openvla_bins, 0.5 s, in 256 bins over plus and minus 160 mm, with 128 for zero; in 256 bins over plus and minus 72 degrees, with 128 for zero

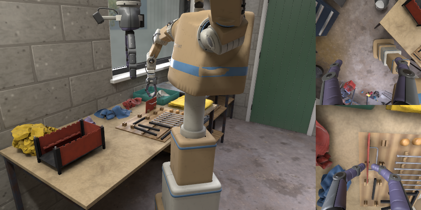R -51 -73 1789, -1 94 34, 86 17 -48, 13, tips 0 -15 145, 0 14 146. L -72 -99 606, -1 94 34, -18 -33 93, 126, tips 0 75 146, 0 -74 147. Base. Camera 672, 1 -94 -34

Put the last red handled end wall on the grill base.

127 155 138 128 128 129 26 128 128 128 128 128 128 128 128 128 128 128 128 255 128 128 128 128 128 128 128 128 128
